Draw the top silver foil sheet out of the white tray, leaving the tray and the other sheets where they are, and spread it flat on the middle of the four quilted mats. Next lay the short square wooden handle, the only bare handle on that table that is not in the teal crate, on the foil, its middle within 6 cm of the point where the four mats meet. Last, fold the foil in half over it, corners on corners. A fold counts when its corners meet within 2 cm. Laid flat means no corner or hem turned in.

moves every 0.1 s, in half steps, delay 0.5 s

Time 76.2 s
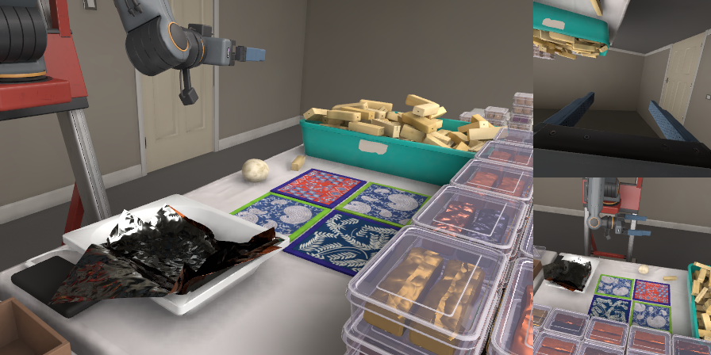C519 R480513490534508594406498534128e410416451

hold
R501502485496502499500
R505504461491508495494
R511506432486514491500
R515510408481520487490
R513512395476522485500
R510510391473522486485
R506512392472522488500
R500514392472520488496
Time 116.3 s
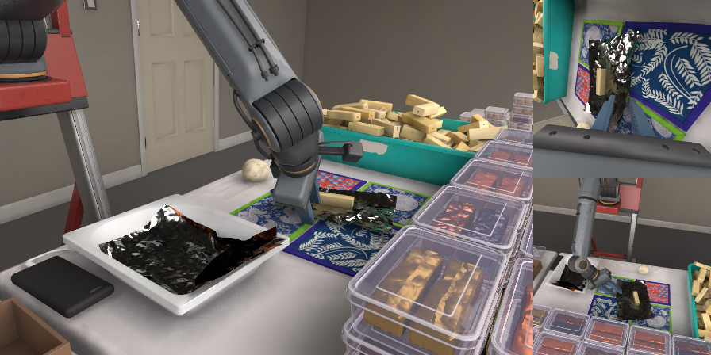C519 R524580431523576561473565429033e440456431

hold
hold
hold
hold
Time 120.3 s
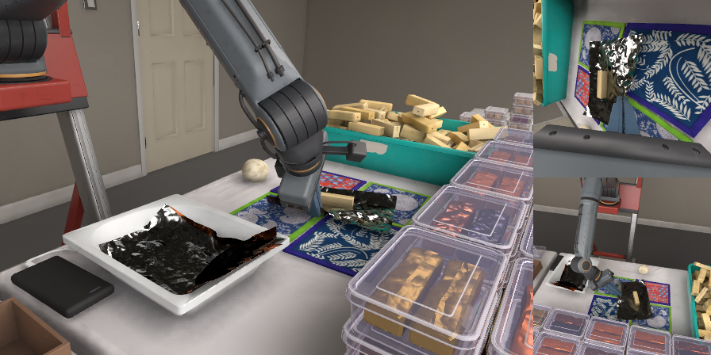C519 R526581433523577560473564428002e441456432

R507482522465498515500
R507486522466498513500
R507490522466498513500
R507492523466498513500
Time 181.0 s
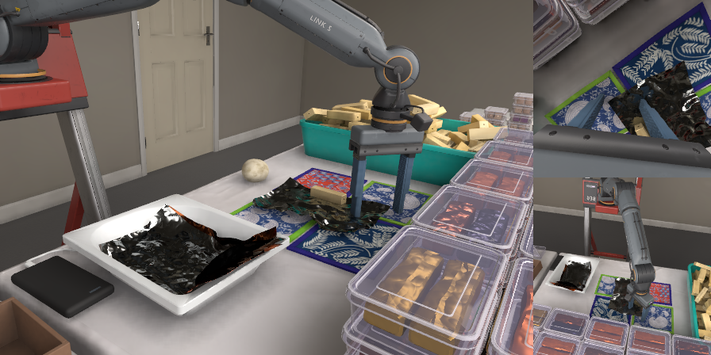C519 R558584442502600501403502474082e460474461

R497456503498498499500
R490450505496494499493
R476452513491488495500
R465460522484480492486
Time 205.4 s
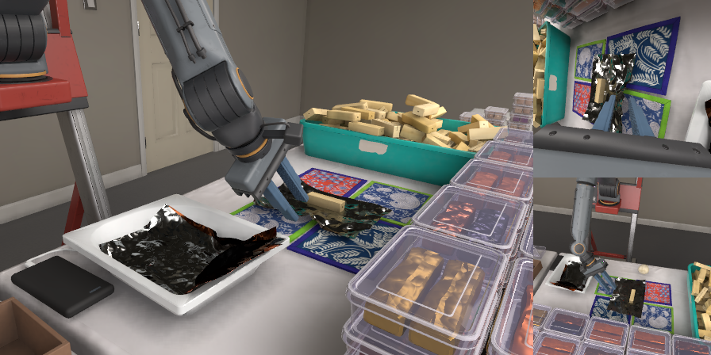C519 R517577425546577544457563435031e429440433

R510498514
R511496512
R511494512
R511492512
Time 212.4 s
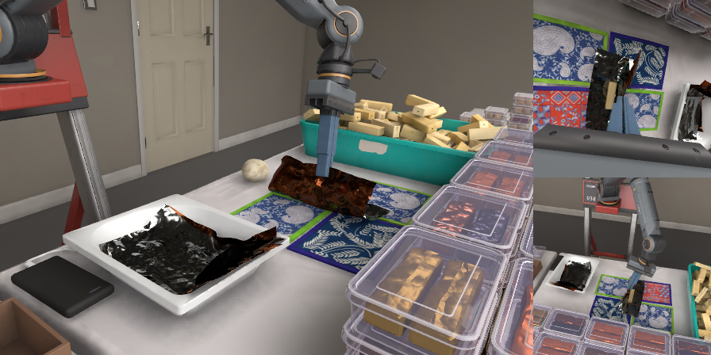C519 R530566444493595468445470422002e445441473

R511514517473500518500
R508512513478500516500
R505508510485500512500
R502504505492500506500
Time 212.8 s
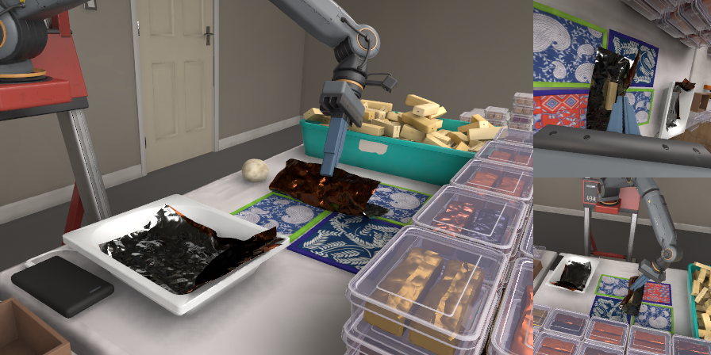C519 R533567447479584449451446431002e454454481

hold
hold
hold
R503504503501498503500
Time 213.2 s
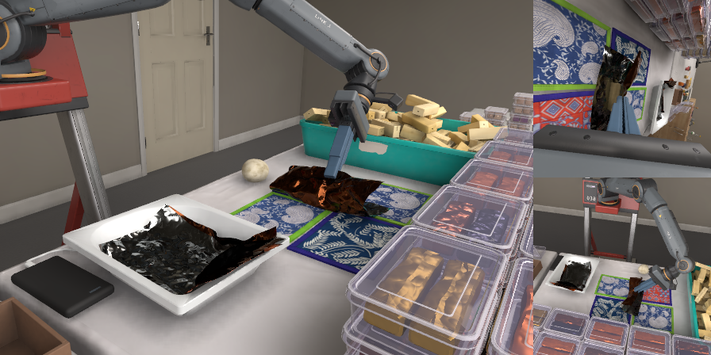C519 R535570451469570435459429443002e461472488

R504508506502496507500
R507512509503496510500
R509512511504496512500
R507512509504496512500
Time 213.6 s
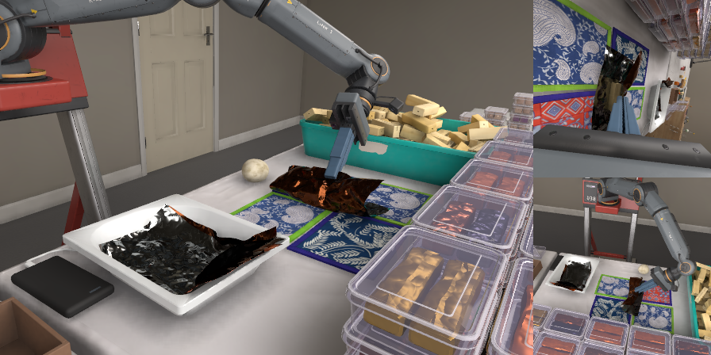C519 R535570451468568434460427445002e463476490

R504510506502496507500
R503504503501498503500
R501500503
hold
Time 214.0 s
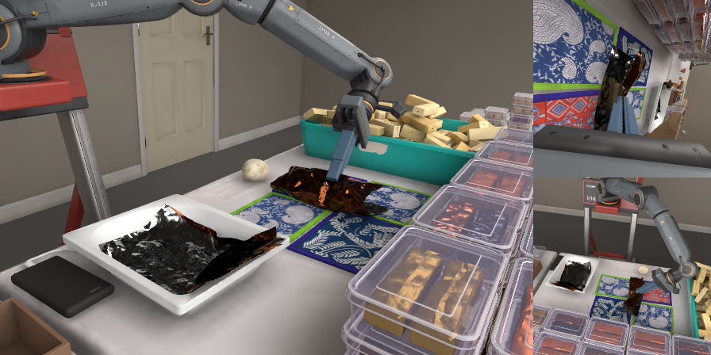C519 R536572453466567434465426442002e464481490

hold
hold
R500500500500500500512
hold
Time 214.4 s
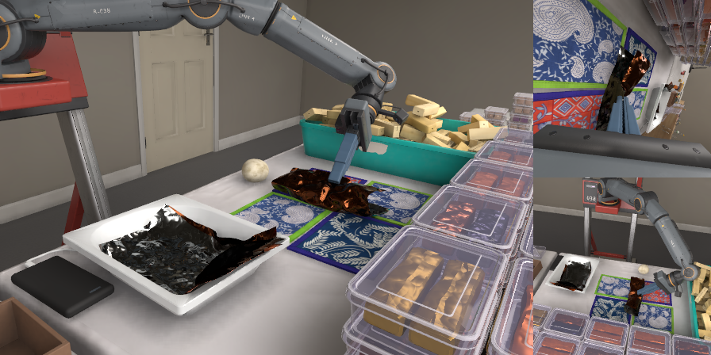C519 R537574454464567434470425441002e465487491

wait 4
R500498500
R504492508
R509484516
R513476524
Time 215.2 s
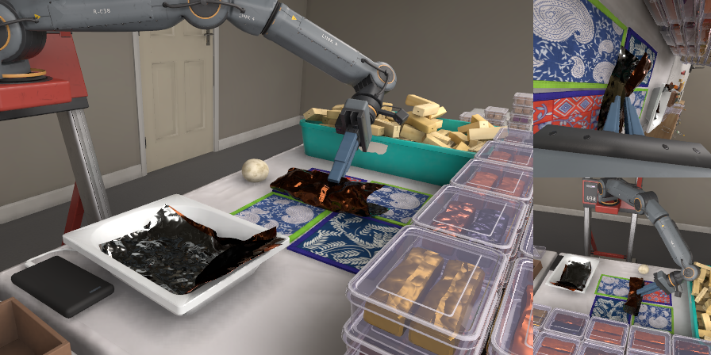C519 R537574454464567434470425441014e465487491

R514472526501502498500
R512474521501510492500
R506478513503516486500
R502482507505520480500
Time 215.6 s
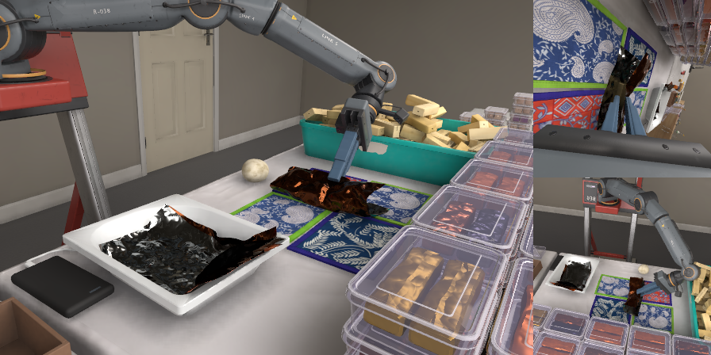C519 R538573455464567434470425441014e465487491

R501484504503524478500
R498488499503526478500
R499488497504528476500
R498488499506528477500
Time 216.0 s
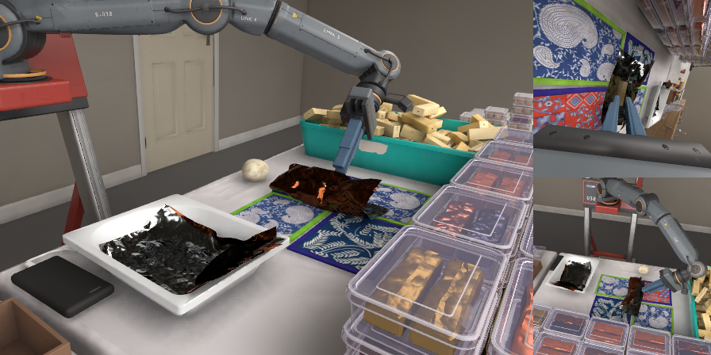C519 R541567460464568436466427441014e465490493

R498490499506528477500
R499490497505528479500
R499490496505528479500
R498492495505530479500
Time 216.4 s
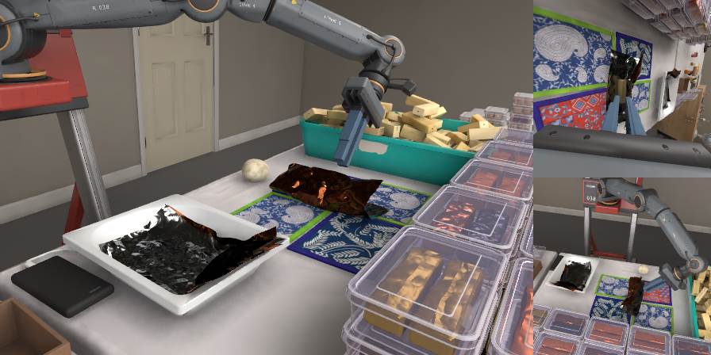C519 R541564461465575444445435447014e464482491

R496490494505530479495
R496494492505528479500
R496492492505528480493
R497494490505530480500
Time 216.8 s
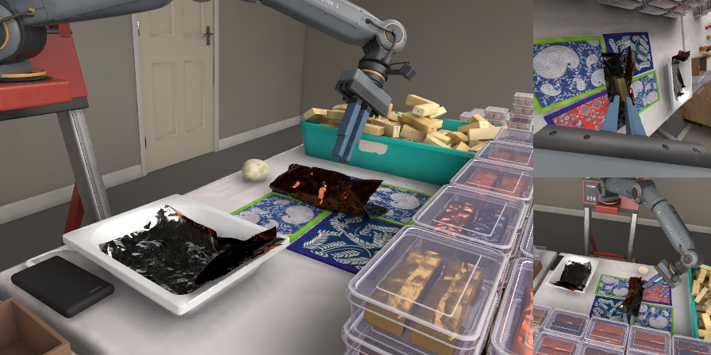C519 R540562461468583455424449459014e462473487

R498496489507530481500
R497494490507530481495
R498496489505530480500
R496496486505530480500
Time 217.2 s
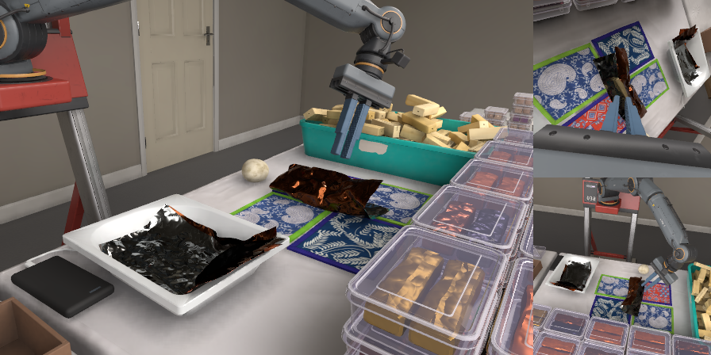C519 R540560459474590465410464476014e458463482

R496498486507532481500
R494498485507532481500
R495498483506530483500
R495498483504530482500
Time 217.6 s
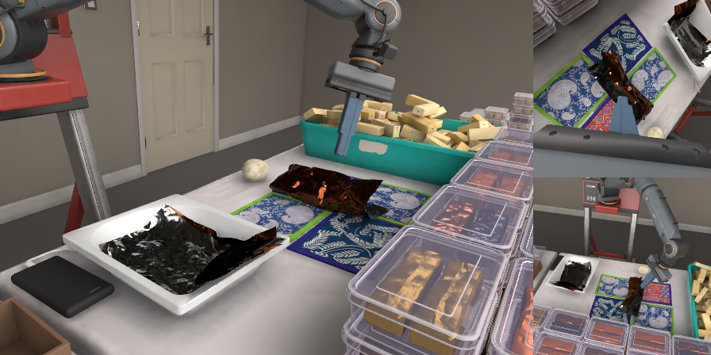C519 R539559457480595474402479497000e454455478

R496500482504532482500
R494498481506532483500
R494500481506530483500
R495500479506530483500
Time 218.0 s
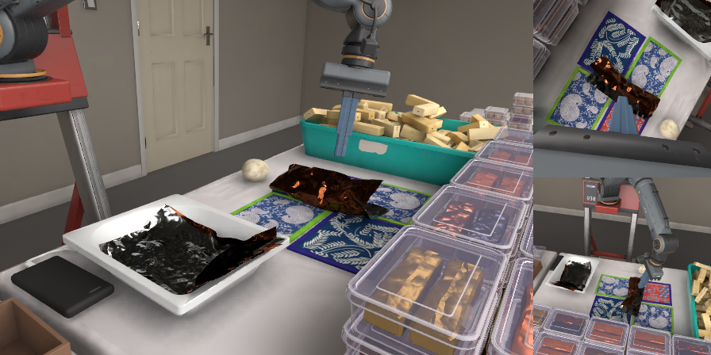C519 R538559454489598482402493521000e449447474

R495502479506530483500
R496500482505526487500
R496500488503516491500
R499500496501508496500
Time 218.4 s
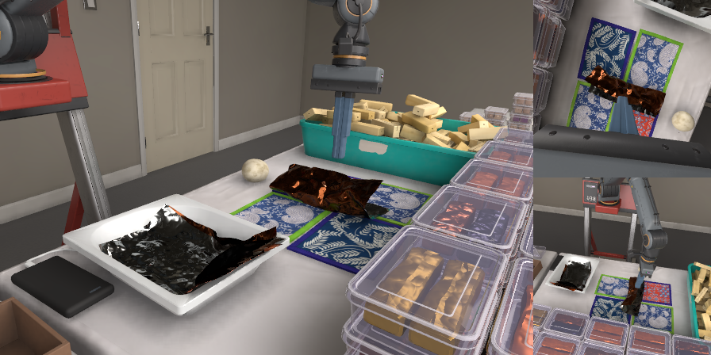C519 R537558450499599487410505544000e444440470

hold
hold
hold
R501500496500492500500
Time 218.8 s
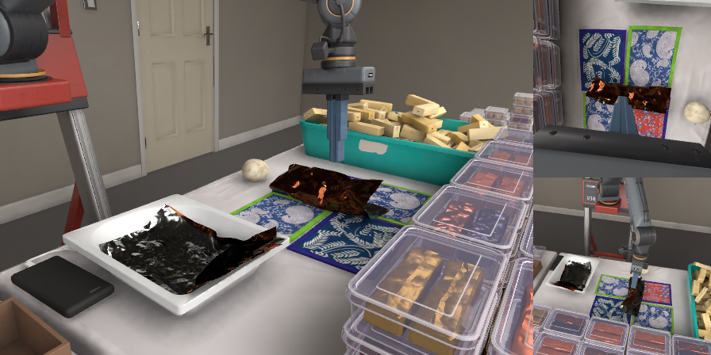C519 R536558445509599491423512563000e440435467

R505498493500482500500
R506498489501474503500
R508496488501468503500
R509496486501466503500
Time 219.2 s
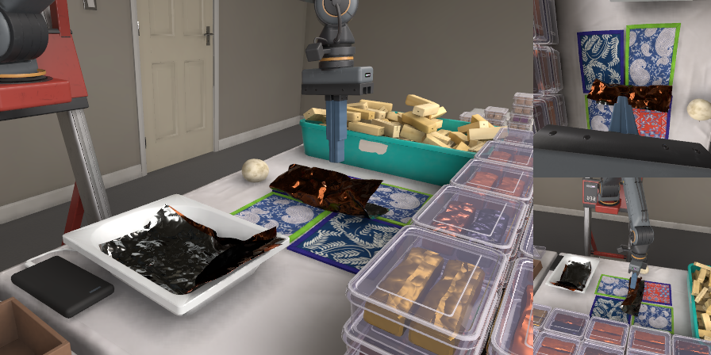C519 R536558445510599491426513565000e439435467

R508496488501464503500
R509498486502464501500
R511498487502464501500
R508500488500464500500
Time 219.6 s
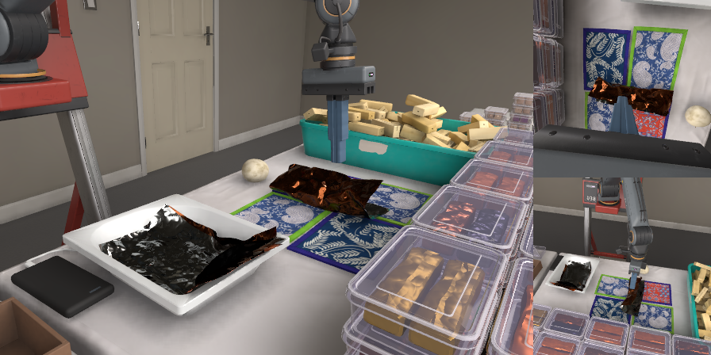C519 R537558443510599492418513556000e439435466

R510500491500464500500
R508498488502466501500
R508500488502466501500
R510500489503464499500
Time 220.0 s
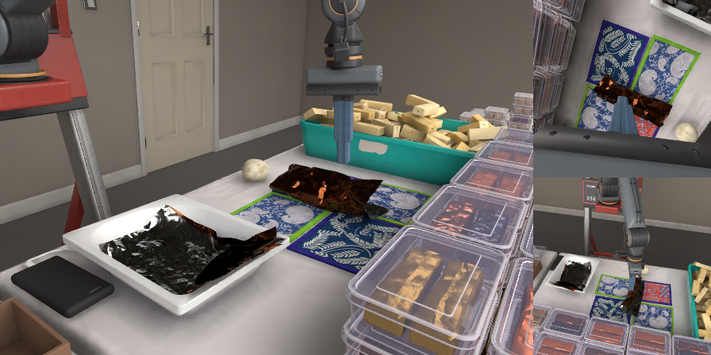C519 R539557440510599496406511532000e440437463

R510502489503464499500
R508502488501464498500
R510502491501464498500
R510502491501466498500
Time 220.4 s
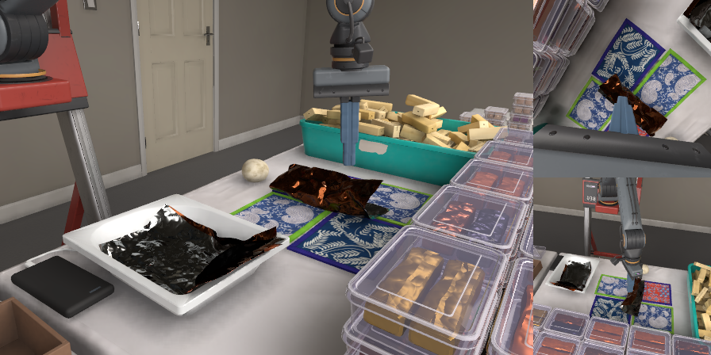C519 R541557438510600499401510505000e442439461

R508504490503466499500
R510502491503464497500
R510506491501464496500
R509504493501466496500
